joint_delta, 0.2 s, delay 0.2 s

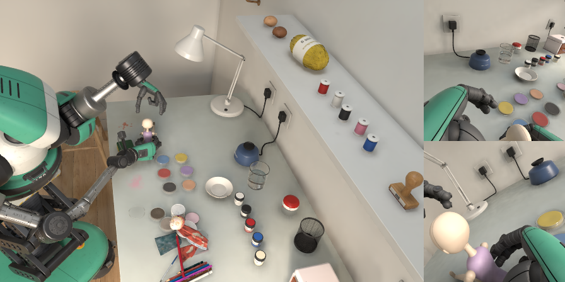R joints 67 -22 -90 77 -160 24 -74, 253 461 42, -53 78 -34, 82 57 3, 36, tips 15 19 124, 24 69 126, 6 71 126, -10 40 66, -21 39 60. L joints 156 24 80 121 -99 -111 -96, 231 501 162, 36 -61 -71, -86 -51 0, 80, tips 15 1 124, 24 -94 126, 6 -94 125, -10 -40 66, -21 -39 60. Torso joints 104. Camera 1013 -494 1119, -33 68 -66, 86 50 9

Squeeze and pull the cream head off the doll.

R500500500499500500500480t503536488i498484495m499482493r500500497l501500497 L499498504504502502499499t500500500i500500500m501500500r500500500l500500500
